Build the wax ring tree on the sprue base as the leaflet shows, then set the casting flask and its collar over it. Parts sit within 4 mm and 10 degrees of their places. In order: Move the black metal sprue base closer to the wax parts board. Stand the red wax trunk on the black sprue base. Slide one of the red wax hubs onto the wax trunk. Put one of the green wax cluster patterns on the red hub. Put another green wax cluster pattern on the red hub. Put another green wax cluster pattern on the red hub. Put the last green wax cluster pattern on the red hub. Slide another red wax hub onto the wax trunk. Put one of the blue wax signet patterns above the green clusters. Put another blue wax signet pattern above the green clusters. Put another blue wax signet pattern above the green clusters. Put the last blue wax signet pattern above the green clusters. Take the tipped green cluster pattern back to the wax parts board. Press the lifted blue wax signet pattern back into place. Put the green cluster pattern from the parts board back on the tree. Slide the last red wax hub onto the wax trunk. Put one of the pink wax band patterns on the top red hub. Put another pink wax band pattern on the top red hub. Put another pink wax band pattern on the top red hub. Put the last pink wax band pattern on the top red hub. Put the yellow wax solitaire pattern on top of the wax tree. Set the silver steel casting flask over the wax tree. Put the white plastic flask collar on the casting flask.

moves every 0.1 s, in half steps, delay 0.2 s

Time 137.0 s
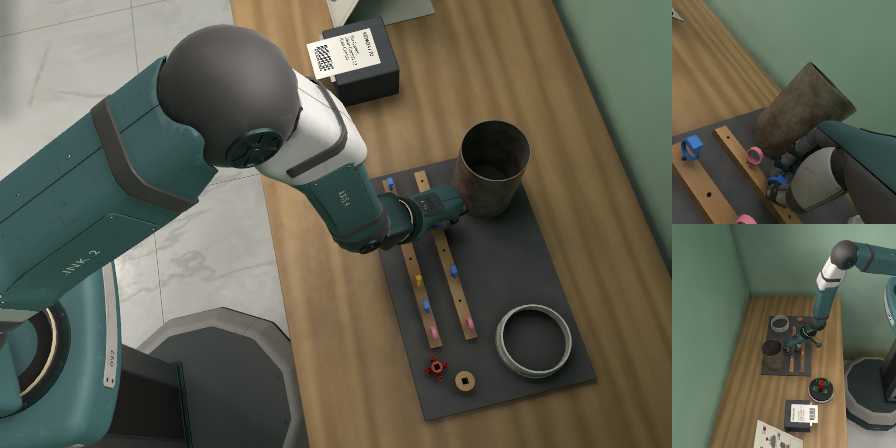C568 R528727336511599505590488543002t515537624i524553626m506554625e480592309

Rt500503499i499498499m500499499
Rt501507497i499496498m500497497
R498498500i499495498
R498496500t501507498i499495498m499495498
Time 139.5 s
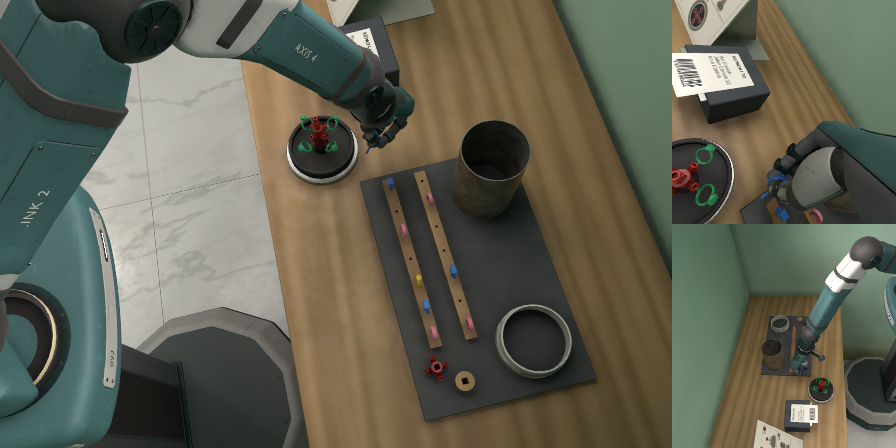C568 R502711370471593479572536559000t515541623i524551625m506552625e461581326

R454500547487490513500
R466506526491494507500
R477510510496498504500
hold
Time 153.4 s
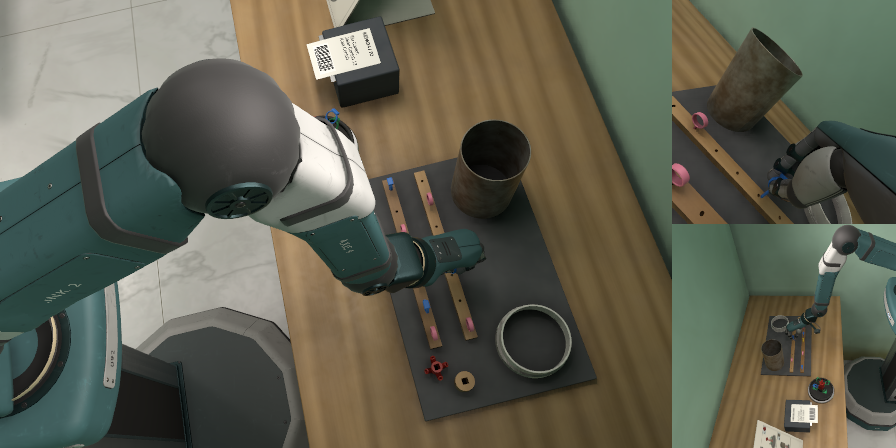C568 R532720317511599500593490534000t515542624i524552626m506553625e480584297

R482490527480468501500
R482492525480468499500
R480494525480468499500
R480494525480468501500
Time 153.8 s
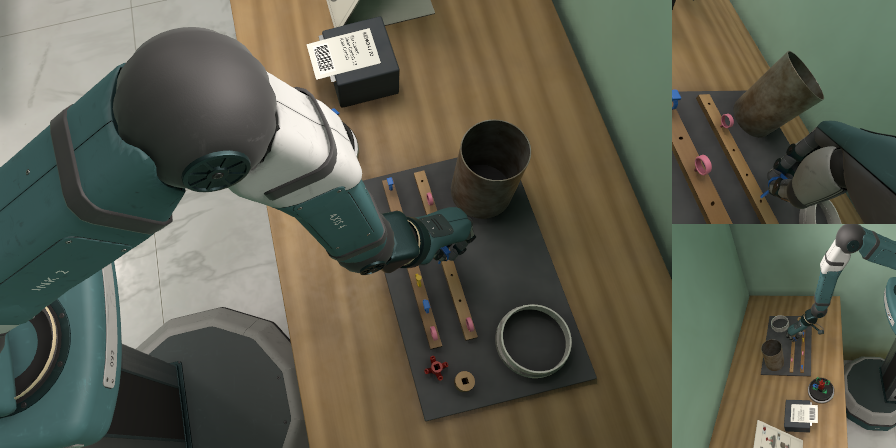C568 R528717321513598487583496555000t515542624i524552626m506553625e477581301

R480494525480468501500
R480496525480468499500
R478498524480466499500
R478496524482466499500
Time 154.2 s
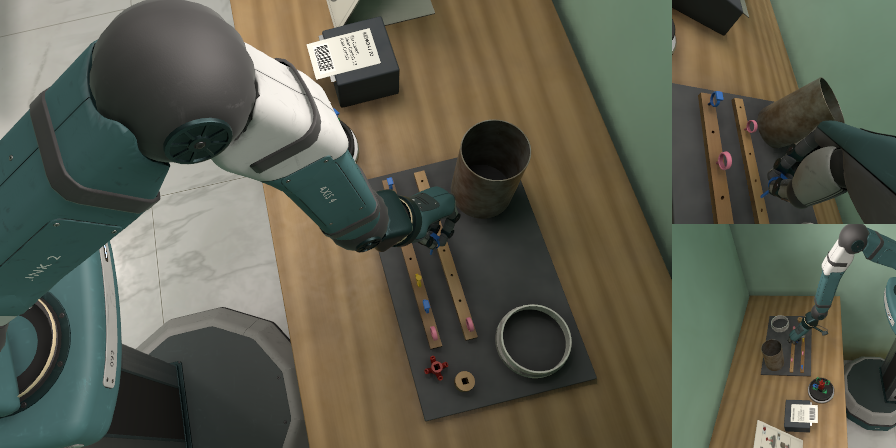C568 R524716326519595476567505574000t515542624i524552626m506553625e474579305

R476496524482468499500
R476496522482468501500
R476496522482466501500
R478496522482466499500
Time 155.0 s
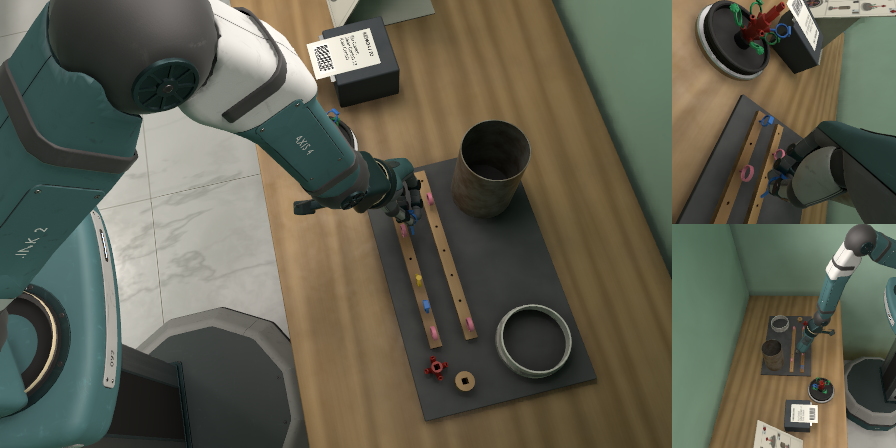C568 R514714335538585464521530593000t515542624i524552626m506553625e467576312

R474498520484466501500
R474496520484466501500t502505498
R472496520484464501500
R473498518484464501500
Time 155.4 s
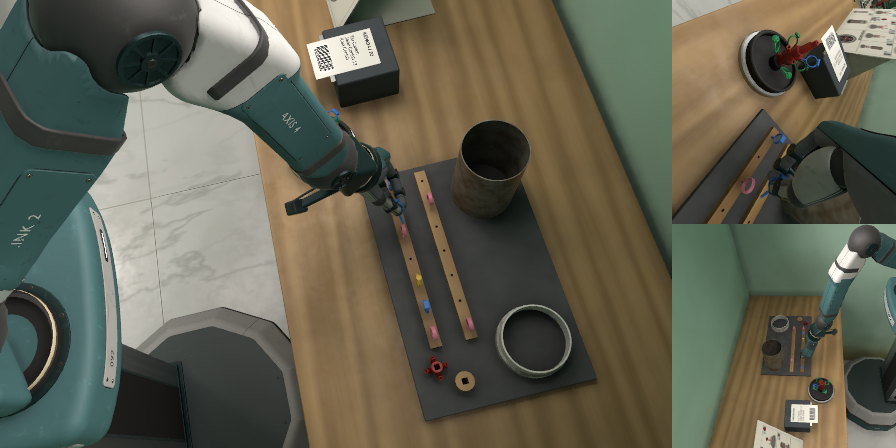C568 R510713339546581464501540592000t515542624i524552626m506553625e464574315

R473498518486466501500
R473498518486466501500
R473498516486464501500
R475498516486464501500
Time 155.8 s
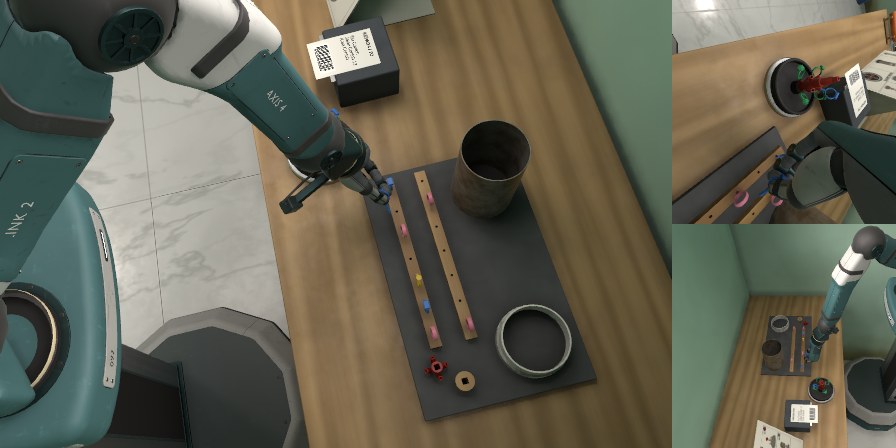C568 R504713343555577468477551583000t515542623i523552625m506553625e461573318

R473498516486466503500
R473498516486466503500
R473496516486464503500
R473496516488464503500
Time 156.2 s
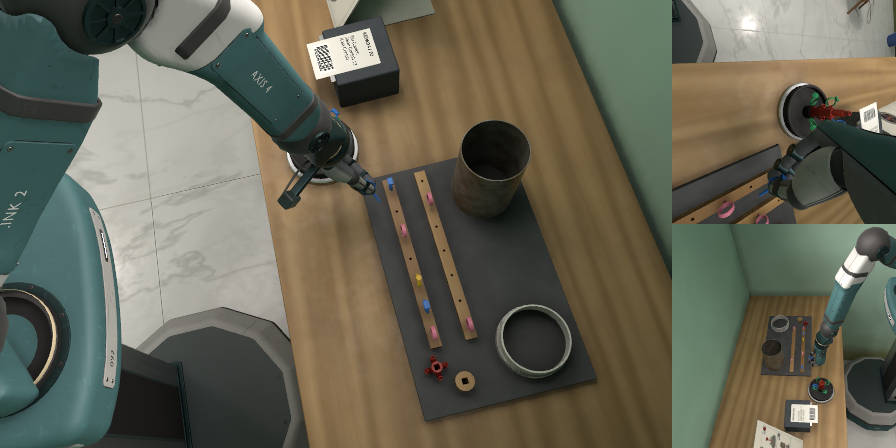C568 R498712347563574477454560566000t515542623i523552625m506553625e458573321

R475498516488464503500
R475498514488464503500
R475498514488464503500
R475498514488464503500
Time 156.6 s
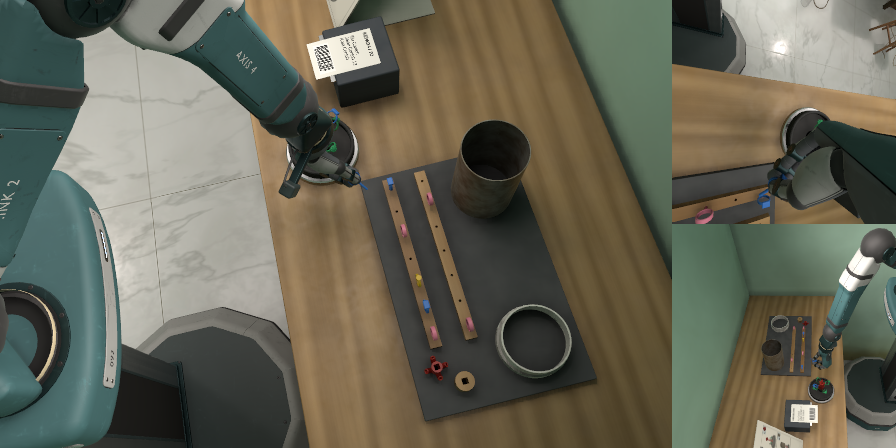C568 R493711351567573487438564545000t515542623i523552625m506553625e454572323

R475498514490464503500
R475496514490464503500
R475496514490464505500
R477498512490464505500
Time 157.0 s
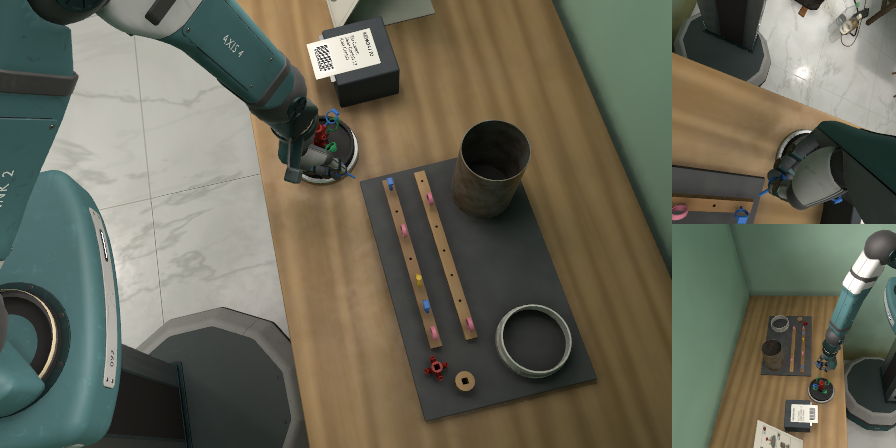C568 R487711354567574500427566520000t515542623i523552625m506553625e451571326

R477498512490464505500
R477498512490464505500
R477498514490464505500
R479498514492464505500
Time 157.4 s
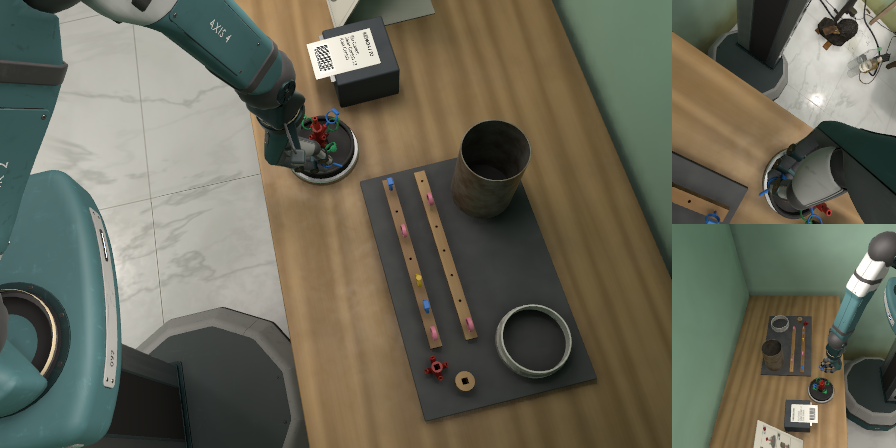C568 R482710357563577511423564494000t515542623i523552625m506553625e449571328

R481498513492464505500
R481498513491464507500
R479498514491464507500
R481500515491464507500
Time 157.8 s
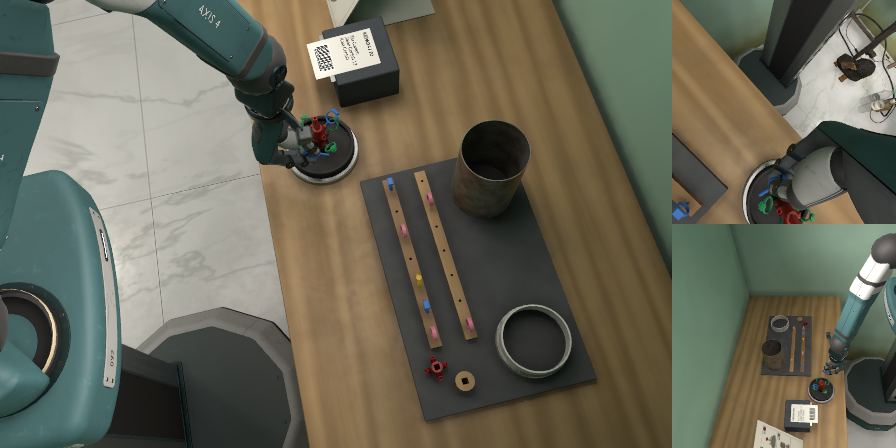C568 R478710360556580521425560472000t515542623i523552625m506553625e446572330

R483502515491464507500
R487502513493470508500
R491504513496474506500t502504499i499495498m500496498
R495506512498482504500
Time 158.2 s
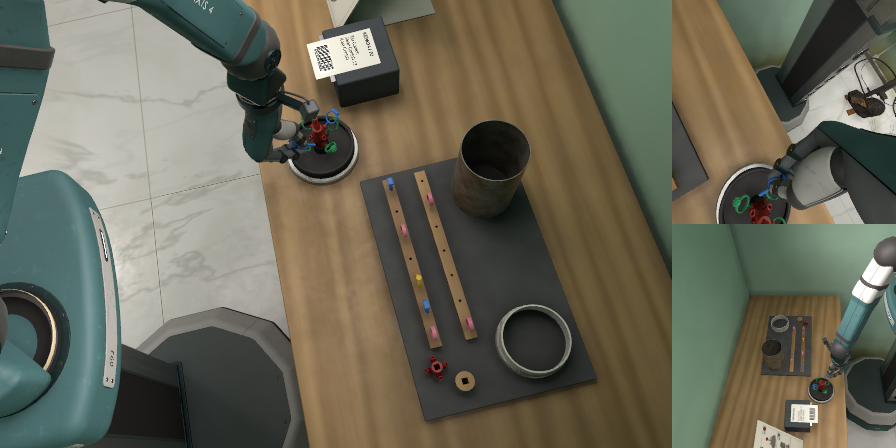C568 R473711364544585530434553447000t515542623i523552625m506553625e445573332

R499506510498490504500
R502504506498494502500
R500502500
hold
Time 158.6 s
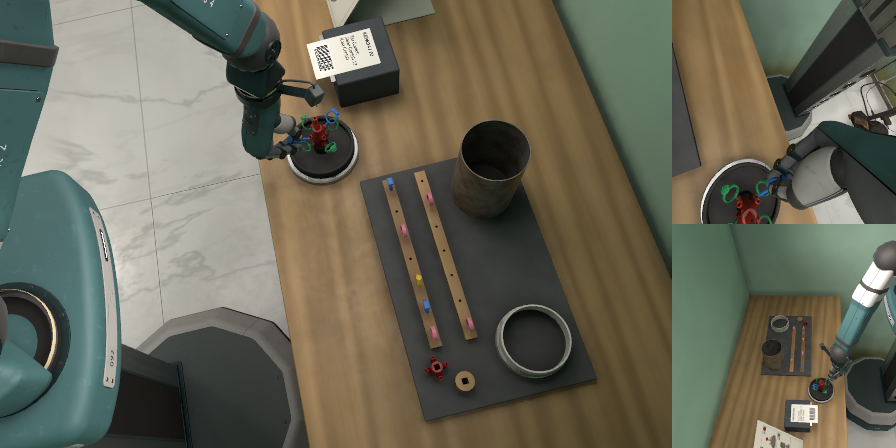C568 R472712367539586532438550440000t515541624i524551625m506553625e445575333

hold
R500506502506500496500
R500510506511500493500
R500508504508500495500
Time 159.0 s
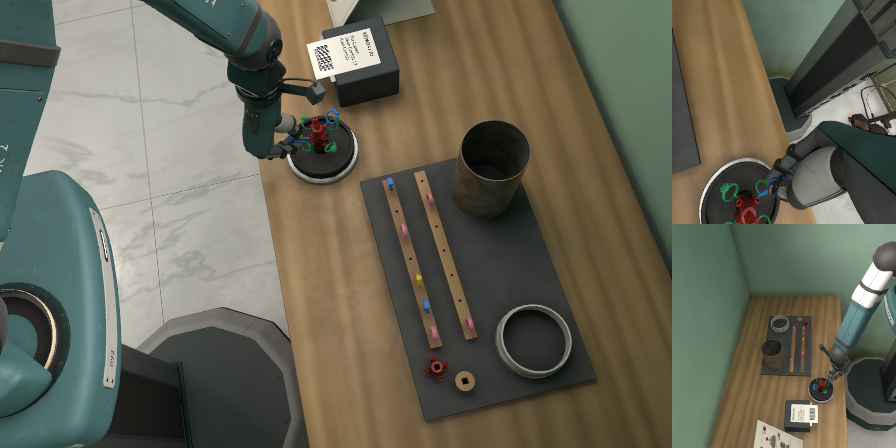C568 R472712366539586533438551440000t515541624i524551625m506553625e445575333

R500504502
R500504500
R500506502
hold
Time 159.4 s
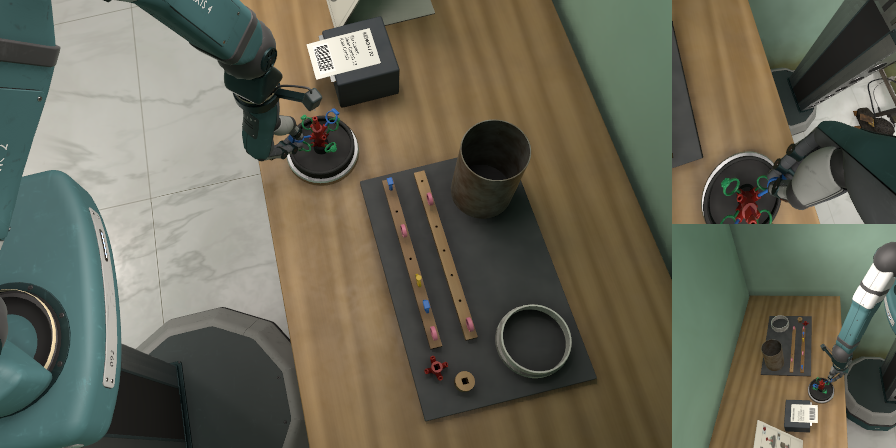C568 R472713367541583537440556442000t515541624i524551625m506553625e445575334

R502502500
R504500500
R504502502
hold
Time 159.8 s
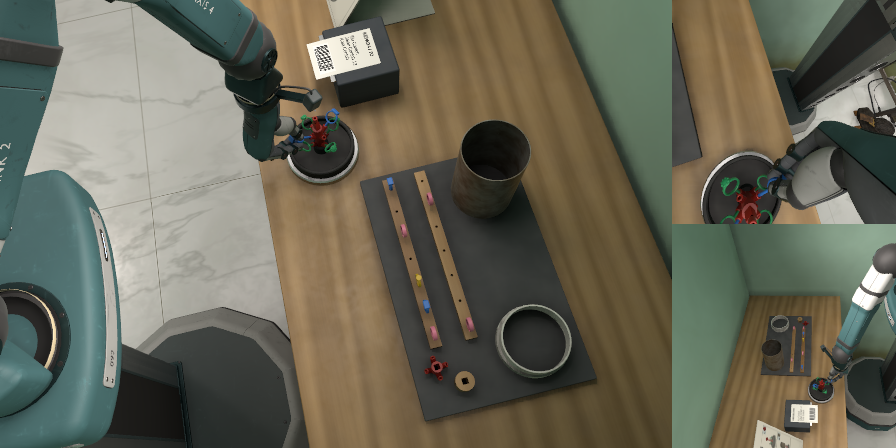C568 R472714368541583537440555442000t515541624i524551625m506553625e445576334

hold
hold
hold
Rt500496500i500499500m500499500
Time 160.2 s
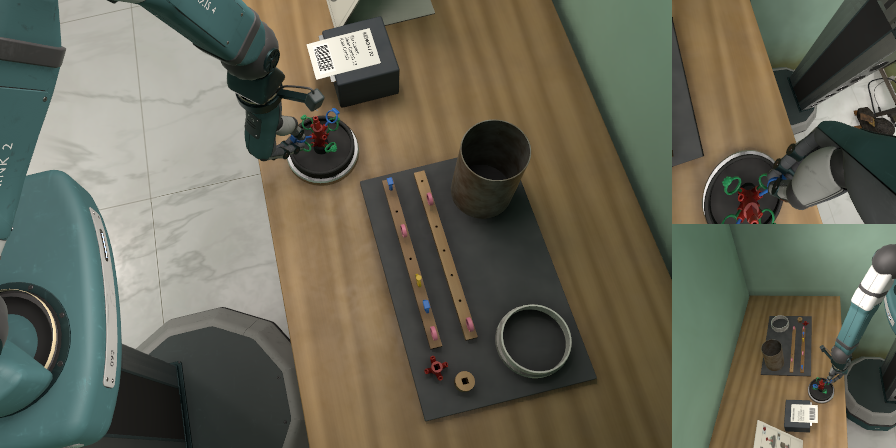C568 R472715368541583537440555442000t515541624i524551625m506553625e445576334

Rt500497500i500499500m500499500
Rt500497500i500499500m500501500
Rt500494501m500501500
Rt500493502
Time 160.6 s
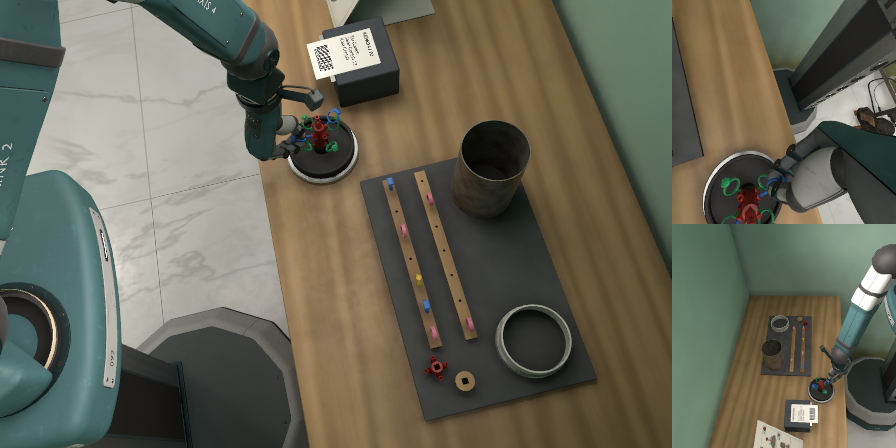C568 R472715368541583537440555442000t515539624i524551625m507552625e445576334

Rt500495501i500501500
Rt500499500i500501500m500499500
Rt500503500
Rt500503500
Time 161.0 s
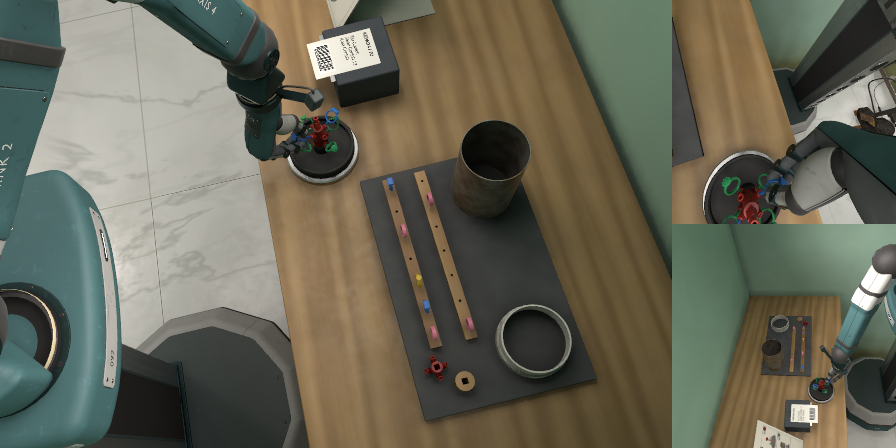C568 R472715368541583537440556442004t515533625i524551625m507553625e445576334

Rt500503500
hold
hold
hold
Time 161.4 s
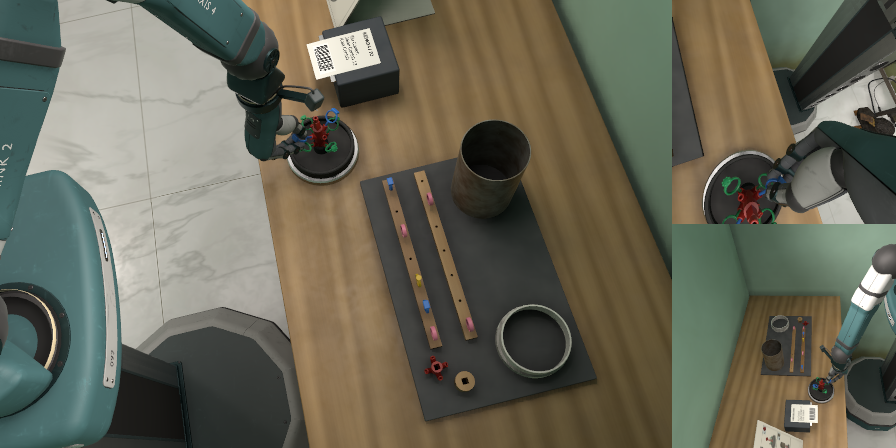C568 R472715368541583537440556442001t515536625i524551625m507552625e445576334

hold
hold
R502500498500498500500
R506502498500496500500
R508502501500496500500
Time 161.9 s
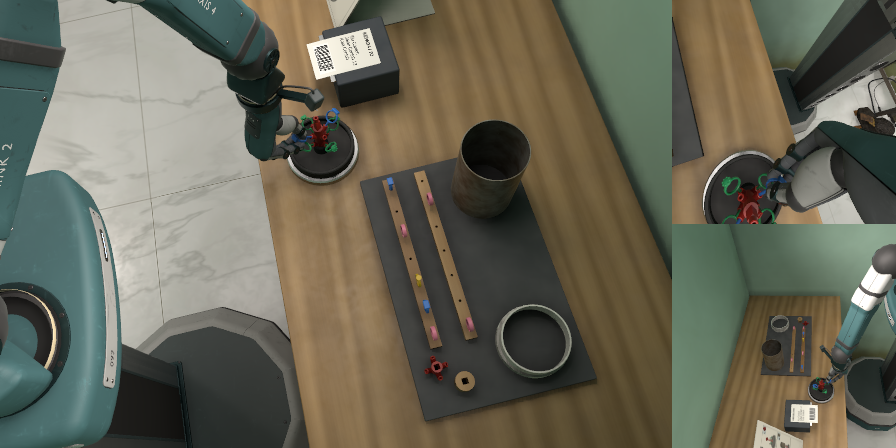C568 R473715368541583537440555442000t515536625i524551625m507552625e445576334

R506502500
R504504500500498500500
R504504502
hold
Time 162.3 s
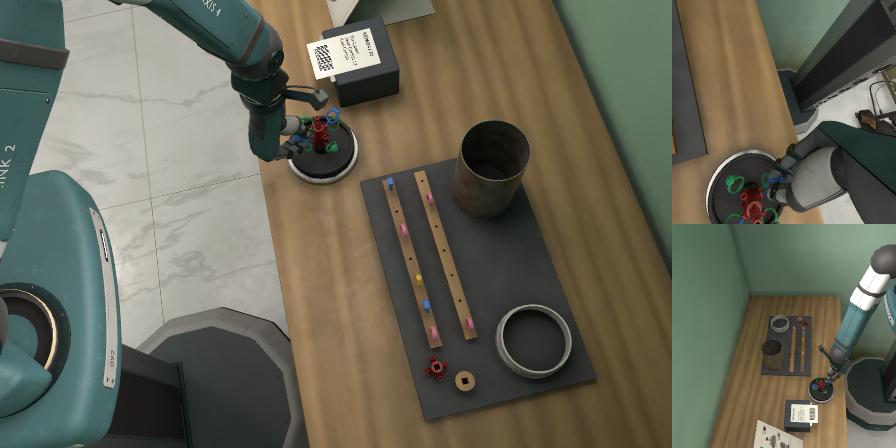C568 R474715368540583538441555441000t515536625i524551625m507552625e446577334

R500500500
Rt500500499
hold
Rt500499499
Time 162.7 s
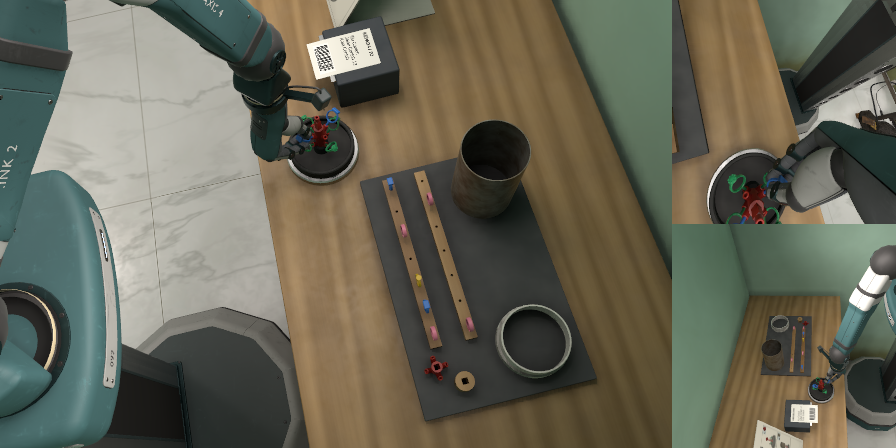C568 R474715368540583538442555441000t515537625i524551625m507552625e446577334

hold
Rt499500500
Rt500500501
hold
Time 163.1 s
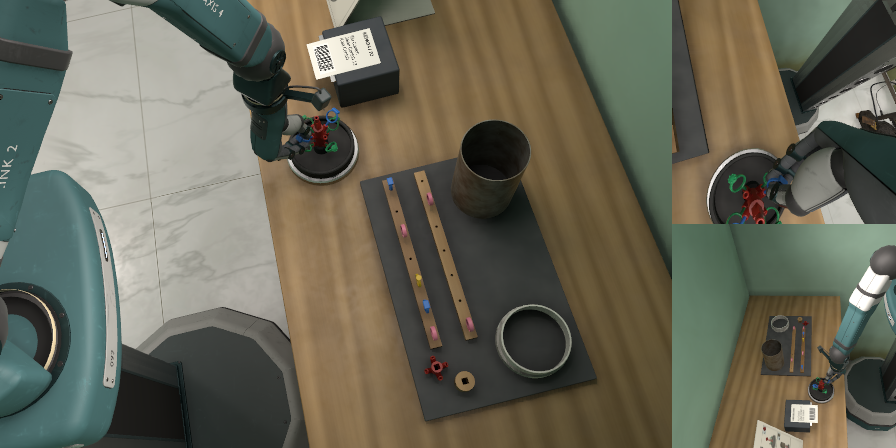C568 R474715368540583538442555441001t515536624i524551625m507552625e446577334

hold
Rt500501500
Rt500496500i500503501m499502501
hold
hold
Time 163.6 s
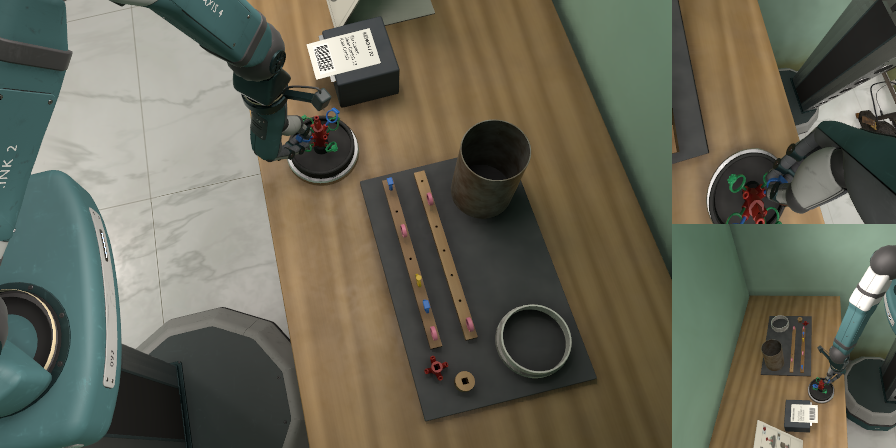C568 R474715368540583538442555441001t515536625i524552625m506553625e446577334

Rt499495500i499503500m499501500
Rt499495500i499503500
Rt499495500
Ri499501500m499500500
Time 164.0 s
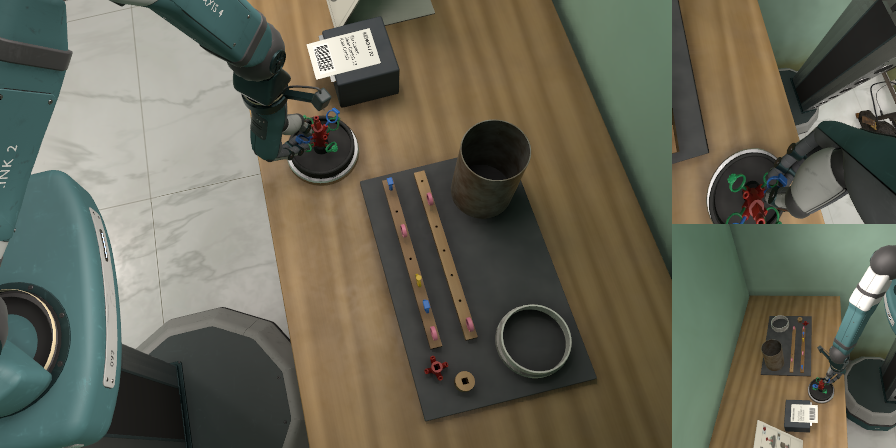C568 R474715368540583538442555441011t514529625i523556626m505554625e446577334

hold
hold
Ri499499500
hold
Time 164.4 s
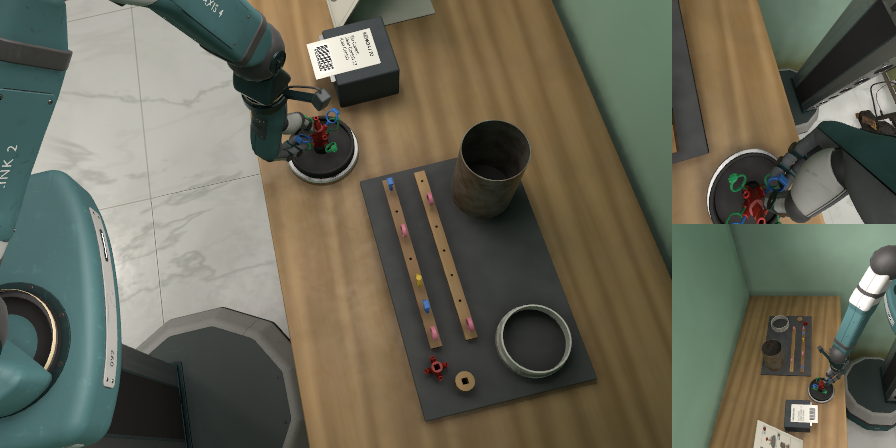C568 R474715368540583538442555441013t514527625i522556626m504555625e446577334

Rt500501500
Ri499502500
hold
R496496498t500499500i500501500
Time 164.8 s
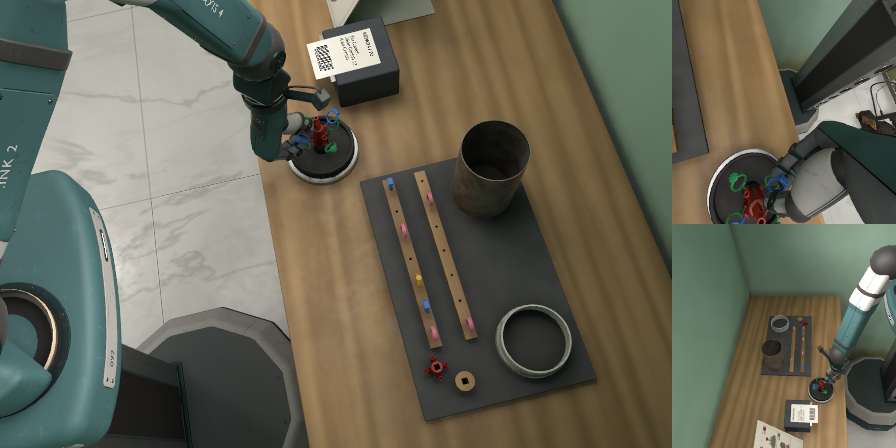C568 R474715368540583538442555441013t514528625i521556626m504554625e446577334

R492494493t500498500m500502500
R491490491t500495500i500502500m500504500
R489484489500498500500t500494500i499507500m499509500
R485478487t501500500i501510499m501511500
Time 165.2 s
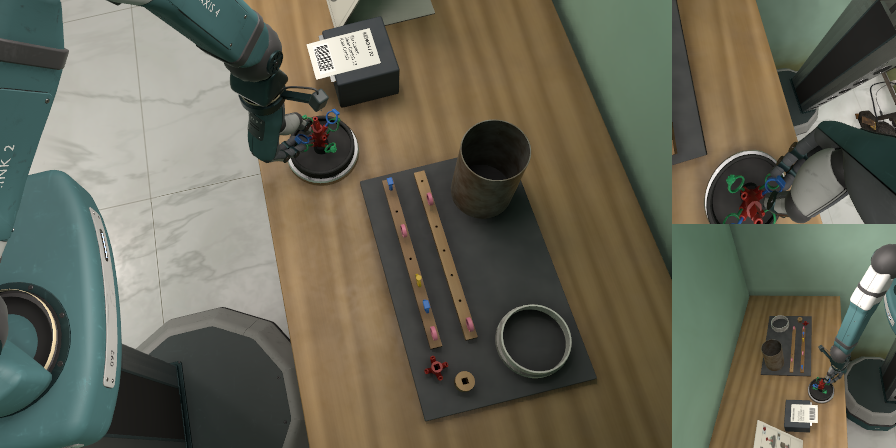C568 R473714367540583538442555441016t514526625i521558626m504556625e445575334

R483476485500500500500t501503500i502506499m502508500
R487478489502506498500t501505500m502503500
R495482492502516498500m502500500
R502484496502526496500i501499500
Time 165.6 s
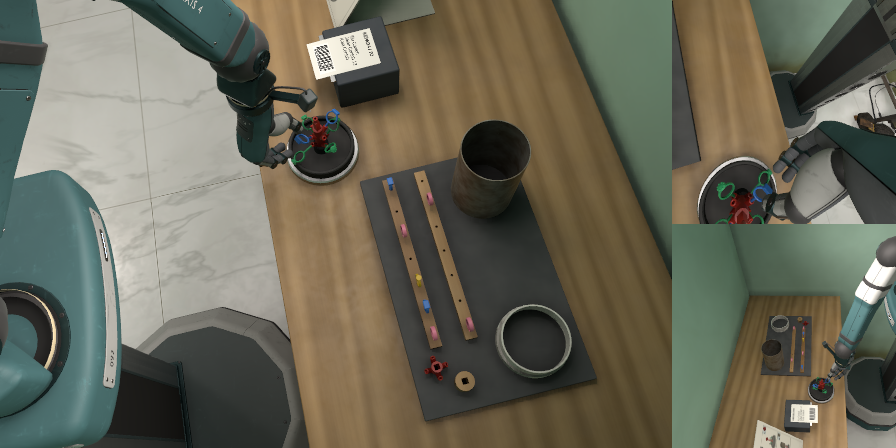C568 R470709365541583539442556442024t515526625i523566625m505566625e443570331

R506486496504534496500
R506486498506536494500
R508488499506536496500
R510490499506538496500
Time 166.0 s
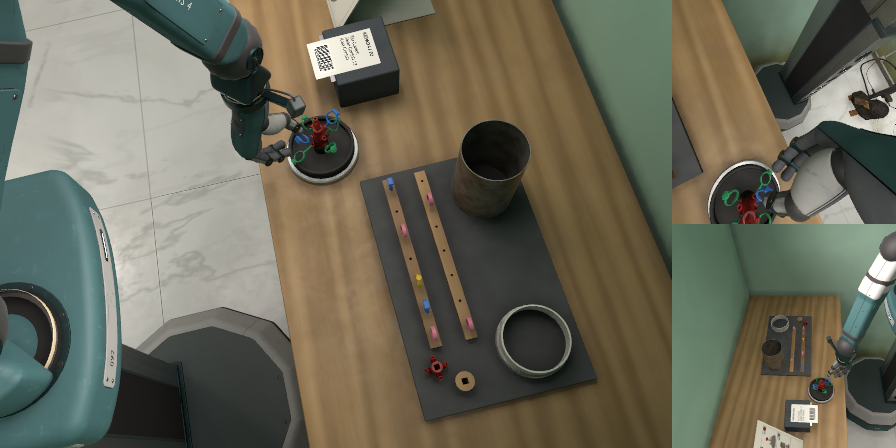C568 R471706363553580530430560461022t515528625i524565625m506565625e441568329

R512490499508538497500
R510492499508536497500
R510492501508536497500
R512494499508536497500
